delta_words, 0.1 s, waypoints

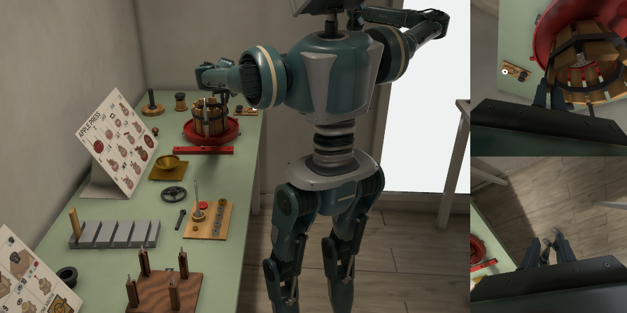R 456 643 1834, 1 100 0, 98 -1 -22, 34. L -75 818 1891, -8 89 44, -98 1 -20, 9. Base. Camera 973, -2 51 86, 100 4 0

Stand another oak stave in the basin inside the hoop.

R right 0 tipleft 1 L down 5 away 1 tipaway 1 tipleft 1 close 9 B500500500
